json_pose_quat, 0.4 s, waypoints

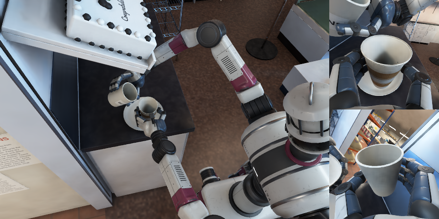R 614 -414 218, 64 77 4, 51 -46 73, 67, tips 0 -47 145, 23 39 147, 0 37 146, -23 36 146. L 513 -374 125, 8 -97 -22, -100 -8 2, 64, tips 0 41 145, 23 -41 146, 0 -40 146, -23 -40 147. Camera 592 173 952, -15 -54 -83, -97 23 3
{"right": {"position": [0.614, -0.414, 0.218], "rotation": [0.022, -0.461, -0.518, -0.720], "gripper": 0.067, "thumb": [0.000, -0.047, 0.145], "index": [0.023, 0.039, 0.147], "middle": [0.000, 0.037, 0.146], "ring": [-0.023, 0.036, 0.146]}, "left": {"position": [0.513, -0.374, 0.125], "rotation": [0.429, 0.578, -0.525, 0.454], "gripper": 0.064, "thumb": [0.000, 0.041, 0.145], "index": [0.023, -0.041, 0.146], "middle": [0.000, -0.040, 0.146], "ring": [-0.023, -0.040, 0.147]}}

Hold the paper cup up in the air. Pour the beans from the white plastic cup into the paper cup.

{"right": {"position": [0.602, -0.405, 0.226], "rotation": [-0.064, -0.343, -0.572, -0.742], "gripper": 0.052, "thumb": [0.000, -0.038, 0.144], "index": [0.023, 0.034, 0.146], "middle": [0.000, 0.032, 0.146], "ring": [-0.023, 0.032, 0.146]}, "left": {"gripper": 0.049, "thumb": [0.000, 0.037, 0.145], "index": [0.023, -0.038, 0.146], "middle": [0.000, -0.039, 0.146], "ring": [-0.023, -0.039, 0.146]}}
